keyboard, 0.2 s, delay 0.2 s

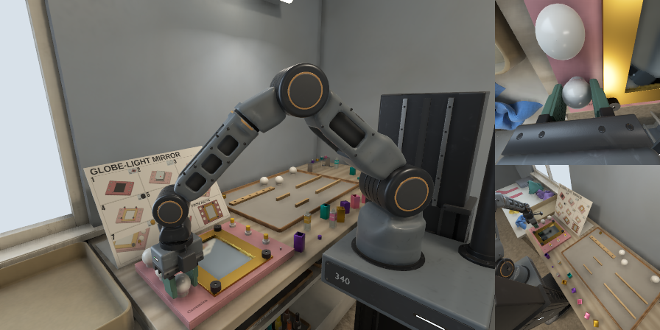R -160 399 496, 0 100 0, 72 0 70, 41. Base. Camera 450, -1 25 97, 100 3 0

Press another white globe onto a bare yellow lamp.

> z17
